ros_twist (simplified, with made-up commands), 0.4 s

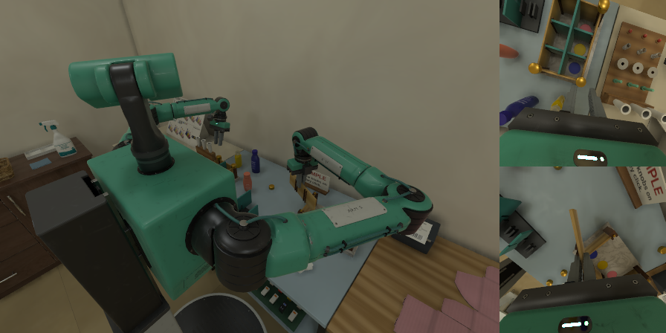R 551 -74 178, 0 1 -100, 89 -45 -1, 5. L 560 469 183, -31 -3 -95, -9 100 0, 24. Base. Camera -91 -458 772, 57 60 -56, 70 -71 -6

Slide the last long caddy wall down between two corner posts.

right_twist: {linear: {x: 0.140, y: -0.194, z: 0.000}, angular: {x: -0.01, y: 0.00, z: 0.88}}
right_gripper: {position: 0.000}
left_twist: {linear: {x: 0.000, y: 0.000, z: 0.000}, angular: {x: 0.00, y: 0.00, z: 0.00}}
left_gripper: {position: 0.024}
cmd_vel: {linear: {x: 0.000, y: 0.000}, angular: {z: 0.000}}
